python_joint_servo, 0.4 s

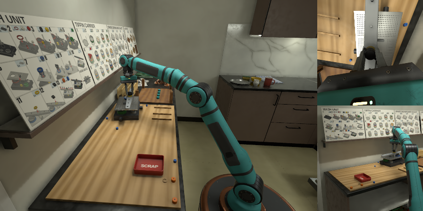R joints 33 32 50 5 105 38, 798 -449 174, -5 14 -99, 94 35 0, 29. Camera 575 646 579, 1 -91 -42, -100 -2 2
arm.servo_j([0.571, 0.550, 0.867, 0.094, 1.836, 0.661])
arm.gripper.move(0.029)

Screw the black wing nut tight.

arm.servo_j([0.585, 0.505, 0.941, 0.149, 1.720, 1.399])
arm.gripper.move(0.020)
